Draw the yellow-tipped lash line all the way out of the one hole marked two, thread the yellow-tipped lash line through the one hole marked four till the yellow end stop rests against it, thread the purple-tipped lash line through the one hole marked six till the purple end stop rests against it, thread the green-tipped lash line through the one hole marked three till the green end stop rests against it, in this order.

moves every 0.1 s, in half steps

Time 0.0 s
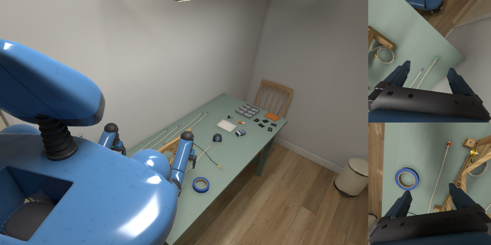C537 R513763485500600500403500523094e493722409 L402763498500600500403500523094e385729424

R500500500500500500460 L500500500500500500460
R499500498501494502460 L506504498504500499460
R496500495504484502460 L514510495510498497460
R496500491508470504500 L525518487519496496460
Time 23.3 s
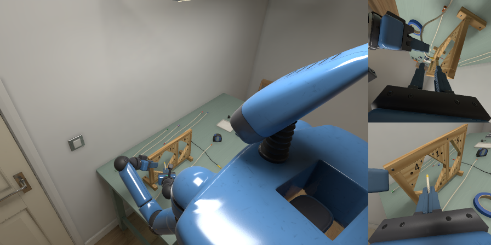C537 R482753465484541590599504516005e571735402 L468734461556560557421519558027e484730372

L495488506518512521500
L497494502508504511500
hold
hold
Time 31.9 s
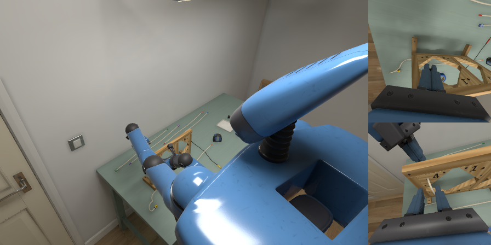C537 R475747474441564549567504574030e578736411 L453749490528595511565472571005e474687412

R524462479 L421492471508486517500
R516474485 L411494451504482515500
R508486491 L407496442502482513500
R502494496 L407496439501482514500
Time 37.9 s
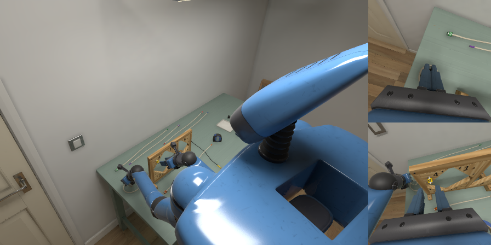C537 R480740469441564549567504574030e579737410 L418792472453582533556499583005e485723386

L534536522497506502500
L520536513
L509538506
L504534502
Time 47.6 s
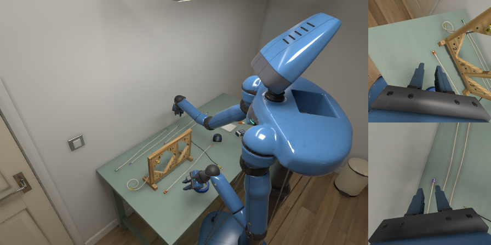C537 R498769630498589545596514477030e554726546 L511766447441579520489468594029e592746375

R502542499e502542499 L502544499e502540499
R502540499e500542500 L502540499e500540500
R502542499e500542500 L500540500e500540500
R500540500e500540500 L500538500e500540500
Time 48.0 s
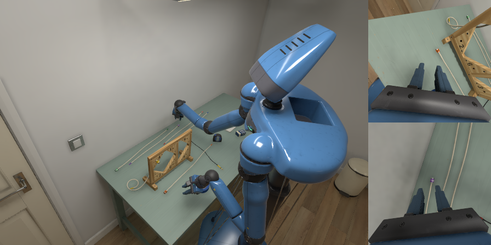C537 R498779630498589545596514477030e554735546 L511776447441579520489468594029e592755375

R500534500e500540500 L500534500e498540501
R500524500e498538501 L500524500e496542505
R500510500 L500512500
L500502500
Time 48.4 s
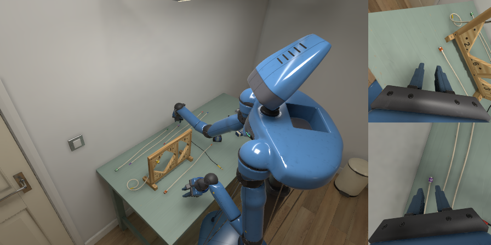C537 R498784630498589545596514477030e554742546 L511782447441579520489468594029e591762376

hold
hold
hold
R497512502502502496500
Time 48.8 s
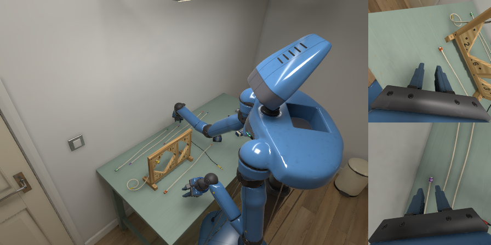C537 R498784630498589545596514477030e554742546 L511782447441579520489468594029e591762376

R491526504507506492500
R484542509512508486500
R482554513515510484500
R483548510513508488500
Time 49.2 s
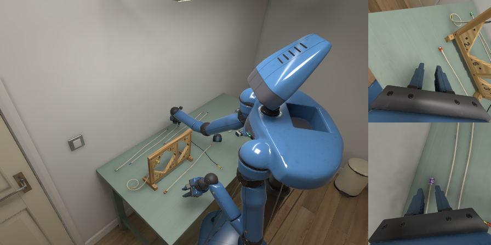C537 R495793632509585552596507473030e548737547 L511782447441579520489468594029e591762376

R489538506508506491500
R494532502504504495500
R498530501503502498500
R500528500
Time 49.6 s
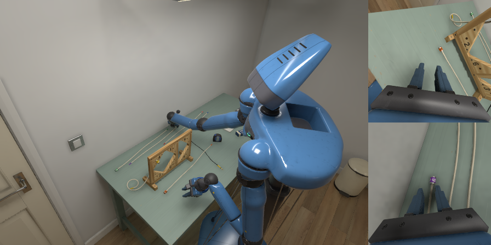C537 R493801633515582555595504470030e542730550 L511782447441579520489468594029e591762376

R500524500
R500512500
hold
hold
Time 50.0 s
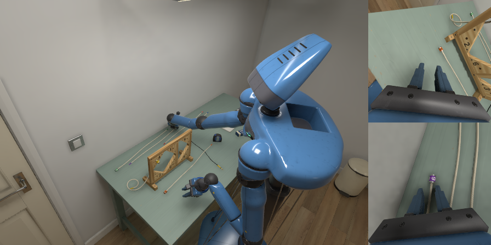C537 R493804633515582556595504470030e541727551 L511782447441579520489468594029e591762376

R500502500500500500470
hold
hold
hold
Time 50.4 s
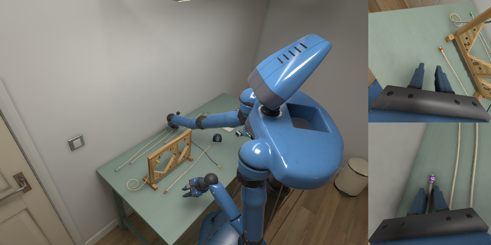C537 R494804633515582556595503470016e541727551 L511782447441579520489468594029e591762376

hold
hold
hold
hold
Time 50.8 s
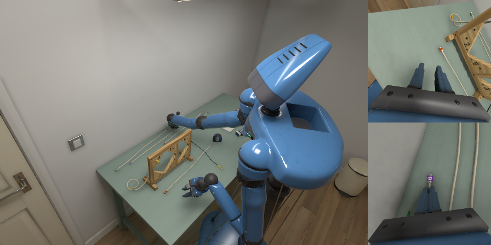C537 R493804633515582556595504470004e541727551 L511782447441579520489468594029e591762376

hold
hold
R500496500e502498499 L500494500
R500486500e502488499 L500484500e500486500
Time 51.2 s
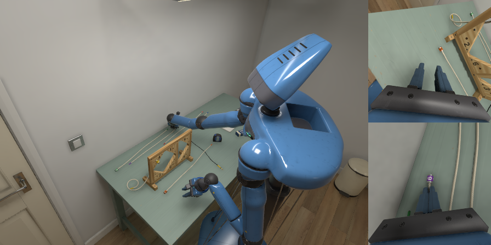C537 R493804633515582556595504470004e541727551 L511781447441579520489468594029e591762376

R500474500e501474502 L500474500e500474500
R500462500e503466500 L500462500e500464500
R502450499e505468496 L502452499e498460501
R502448499e506468495 L502450499e497460502
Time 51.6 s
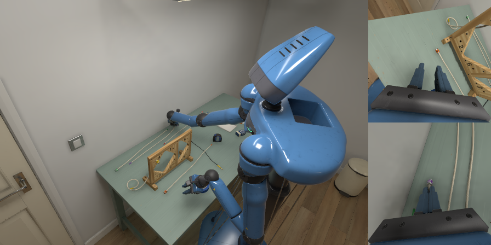C537 R493795633514582556595504470004e542721551 L511773447441579520489468594029e591755376

R502456499e503464498 L500456500e498460501
R500456500e502462499 L500456500e498460501
R500460500e501458502 L500460500e500460500
R500460500e500458503 L500462500e500460500
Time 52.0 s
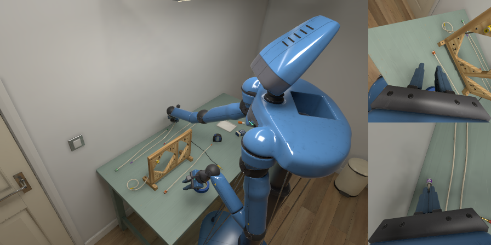C537 R493786633515582556595504470004e542713550 L511763447441579520489468594029e591746376

R500458500e501460502 L500460500e500460500
R500458500e501460502 L500458500e500460500
R502460499e501460502 L500460500e500460500
R500460500e501458502 L500460500e500458500
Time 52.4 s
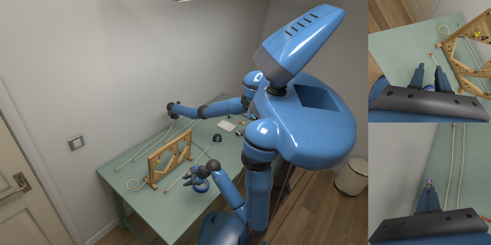C537 R493777633515582556595504470004e542704550 L511754447441579520489468594029e591737376

R500458500e500458500 L500460500e500458500
R500458500e500458500 L500460500e502458499
R500460500e501458502 L502460499e502458499
R500460500e501460502 L502460499e500460500
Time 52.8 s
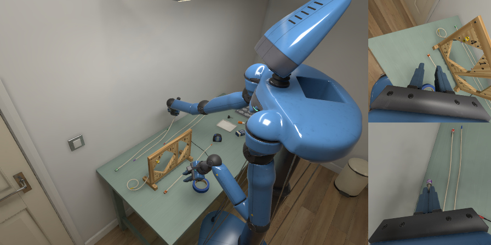C537 R493768633514582556595504470004e542694550 L511745447441579520489468594029e591728376

R500464500e500458503 L500464500e502460499
R502474499e495448506 L500472500e502458496
R500486500e495466506 L500486500e502474496
Re500490503
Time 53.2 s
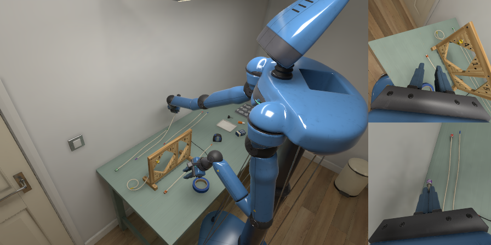C537 R493762633514582556595504470004e541685551 L511740447441579520489468594029e591720376

R500500500
hold
hold
hold
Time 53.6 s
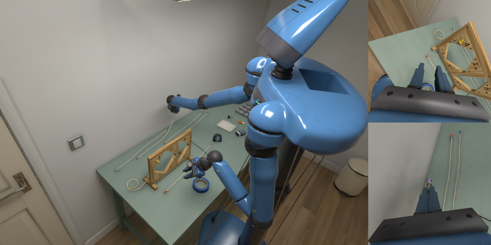C537 R493762633515582556595504470004e541686551 L511740447441579520489468594029e591720376

hold
hold
R498486497500498503500 L502502499500498500500
R495472494499498506500 L500506497
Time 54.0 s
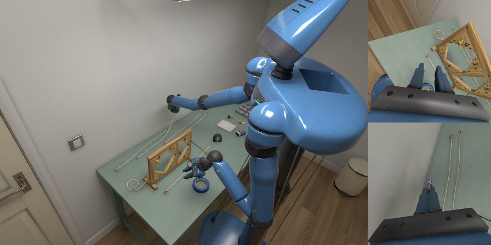C537 R493761633513582556595505470004e542688550 L511740447441579520488468594029e591720376

R496454488498498511500 L500506497500498500500
R494438485499496516500 L500506497500496500500
R492420479499496518500 L500506497500496500500
R487398475499494523500 L502506499
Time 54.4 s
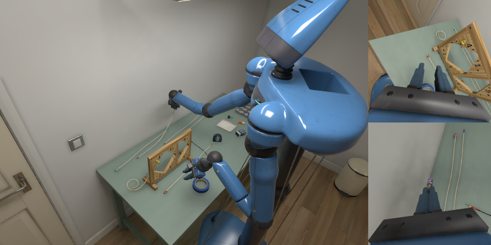C537 R491748629503583555595515473004e550698544 L511742447441579518486468594029e591720375

R484382472497492527500 L499510498499496498500
R483378470497492527500 L499514496500492497500
R483380470499494528500 L499516496502492499500
R483380470499494528500 L499520496500490500500
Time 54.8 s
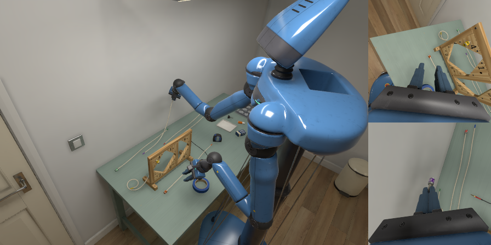C537 R488725624485583554592532477004e554703541 L511744446441579516482468593029e591720375

R482380466499492528500 L498522494499490498500
R483380460497492530500 L499524496499490498500
R482382456497492530500 L498524494499488498500
R481384452495492531500 L500524493500488500500
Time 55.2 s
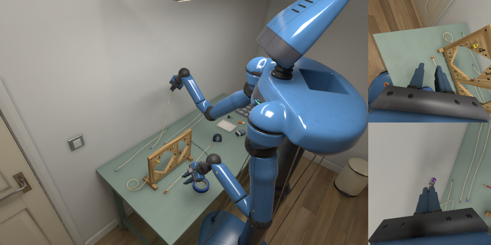C537 R484696614462577551583553482004e553702542 L510750445441580510473469591029e590720376

R481386444495490531500 L500526493500488500500
R482390439495490531500 L500532493499486498500
R481392434495490534500 L500532493502486499500
R480394430495490534500 L498532491500486500500
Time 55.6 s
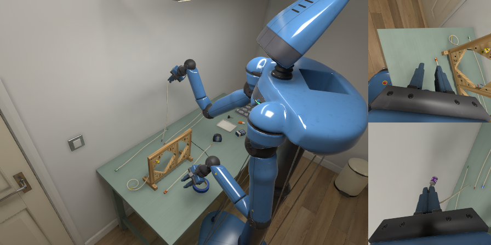C537 R481672601441566545569571486004e550699544 L510757443441580504464469588029e590720376

R481398424494492532500 L498534491500484500500
R480400420494490532500 L498534494500484500500
R482406416494490532500 L500532493500486500500
R483408413492490533500 L500528493500488500500
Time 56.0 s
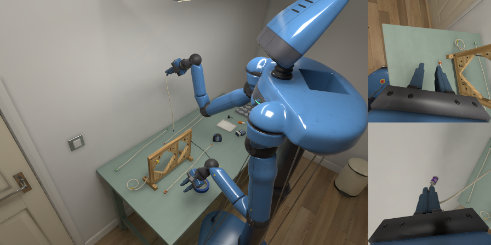C537 R477650583423552538551585487004e544695543 L510764442440580497454469583029e588721377

R483410410492490533500 L498524494498488501500
R484414408493488530500 L498524494498488501500
R487416405491488529500 L500524493500490500500
R488420404491490529500 L500522493500490500500
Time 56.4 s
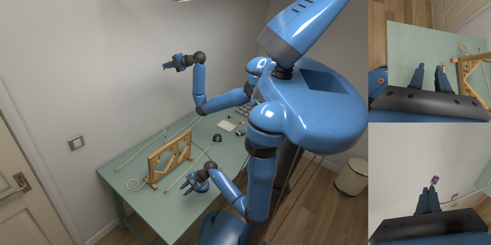C537 R474632563411534529531594485004e537690539 L509770440440580492447469579029e587721378

R489422401492490526500 L499520496501490502500
R491424397492488526500 L499520496501492502500
R492428396491488524500 L499516496498494501500
R495430396489488523500 L500510497498494501500
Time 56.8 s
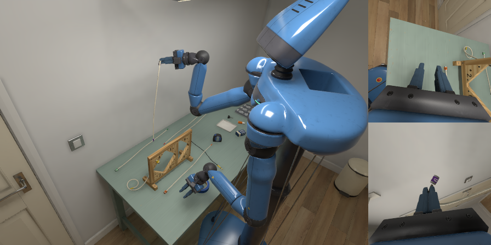C537 R472615541404518520514597480004e527685530 L509774439440579488442468575029e586722379

R497434392488488521500 L502508499500496500500
R498438390487488520500 L499508498500496500500
R499440388488488517500 L499506498
R503442386486488515500 L500506497500498500500
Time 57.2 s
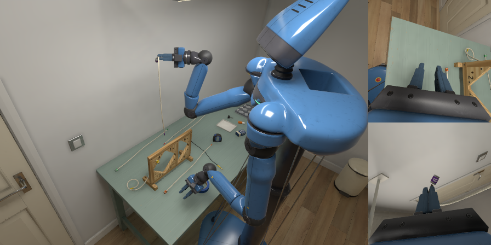C537 R471601517401505510502596471004e518677512 L509776439440579486440468574029e586722380

R504450385485488514500 L500506497500498500500
R505458382486486511500
R502472379485486506500
R501486377484486502500
